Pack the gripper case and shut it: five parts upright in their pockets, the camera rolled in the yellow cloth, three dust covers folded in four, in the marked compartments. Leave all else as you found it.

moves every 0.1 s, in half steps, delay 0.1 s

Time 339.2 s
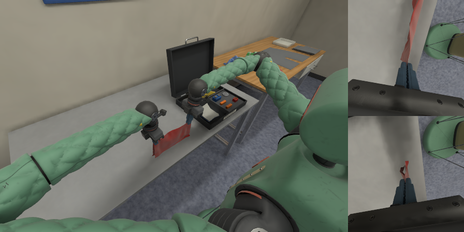C544 R525657398490599492564500423002e635598473 L484657363511599509564500423002e412582252

hold
hold
hold
hold
hold
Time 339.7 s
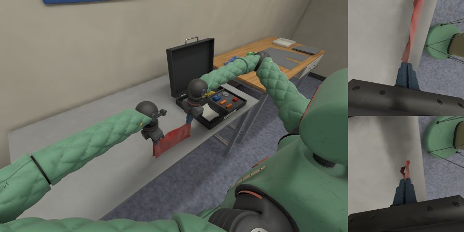C544 R525657398490599492564500423002e635598473 L484657363511599509564500423002e412582252

hold
hold
hold
hold
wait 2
R503504499 L503502499
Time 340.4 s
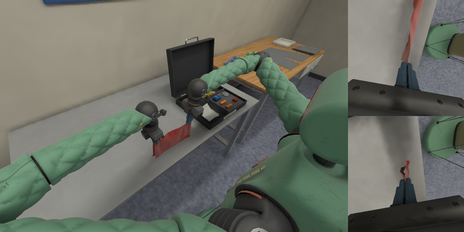C544 R525657398490599492564500423002e635598473 L484657363511599509564500423002e412582252

R503510499 L503510499
R502522501 L502522501
R501532503 L501532503
R496536507495500497500 L496534507495500497500
R491532511490500493500 L492532512491500492500
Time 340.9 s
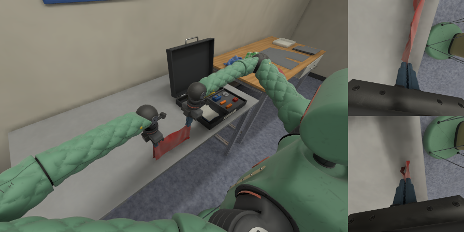C544 R525663398491599490564499423002e634602473 L483663363512599507564498423002e411585254

R487530516487500491500 L489530517488500490500
R488528518488500490500 L485528519488500490500e498512537
R487526520486500489500 L485526519486500489500
R485526519484500487500 L487524520486500489500
R485526519484500487500 L487524520484500487500
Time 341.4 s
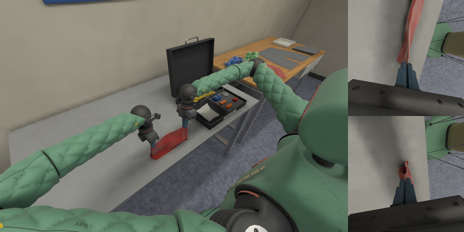C544 R521671403499598479563484424002e632608474 L479671368521598497563484424002e411588260

R485524519484500487500e478524500 L484524521484500487500
R486524522484502487500e477522499 L484524521484500487500
R485522523484502487500 L484522521484500487500
R484524521484500487500 L487522520483500486500
R482520520483500486500 L486520522483500486500
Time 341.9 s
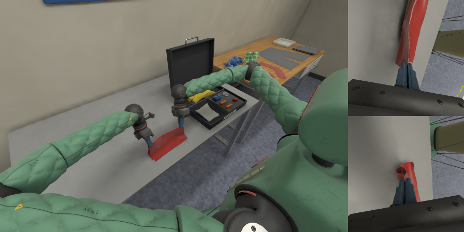C544 R516678409512593464559464428002e627615473 L474678374533592481560464428002e410594271

R484522521483500486500 L484522521484500487500
R483522522484500487500 L483522522484500487500
R484520521484500487500 L483520522484500487500
R483518522484500487500 L483518522484500487500e506522557
R483518522484500487500 L483516522484500487500
